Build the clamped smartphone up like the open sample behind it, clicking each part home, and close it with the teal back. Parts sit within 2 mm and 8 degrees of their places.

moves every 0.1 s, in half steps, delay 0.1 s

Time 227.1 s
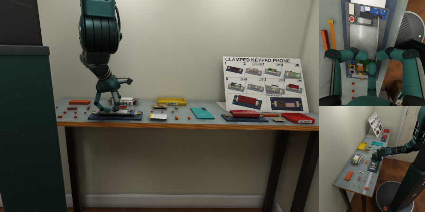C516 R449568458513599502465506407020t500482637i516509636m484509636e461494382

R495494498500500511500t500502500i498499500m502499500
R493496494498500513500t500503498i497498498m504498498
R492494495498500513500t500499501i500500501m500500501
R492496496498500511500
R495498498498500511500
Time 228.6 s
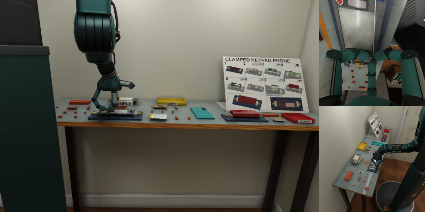C516 R444567456488599498464494407015t500484637i513508636m487508636e460494378

R507502502500500489500
R511500502503500484500t500498500m498501500
R511498502502500482500
R511498500502500482500
R511498502504500482500
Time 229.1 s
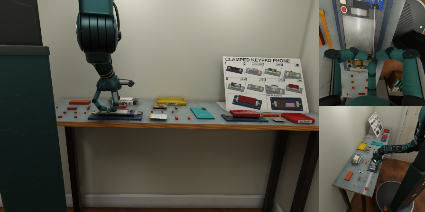C516 R447567456500600499464499407020t500481637i516509636m484509636e461494379

R511500502505500483500
R509502501503500486500
R506506500501500491500
R504510501501500496500
R503510501
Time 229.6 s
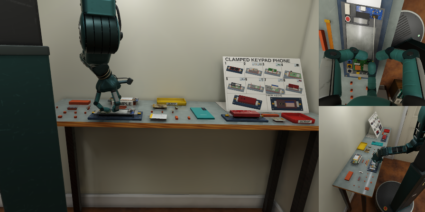C516 R450567456512599502464506407020t500481637i516509636m484509636e461494380

R500504500
hold
hold
R500502500
R500504500
hold
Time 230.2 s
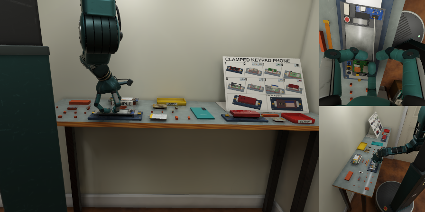C516 R450569456512599502464506407020t500481637i516509636m484509636e461494380

R500502500
hold
hold
R500502500
R499502503
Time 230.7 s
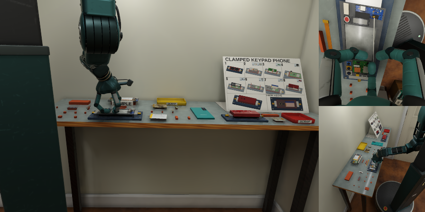C516 R450569457512599502464506407020t500481637i516509636m484509636e461494381

hold
R499500504m499501501
R499500504
R499500504
hold
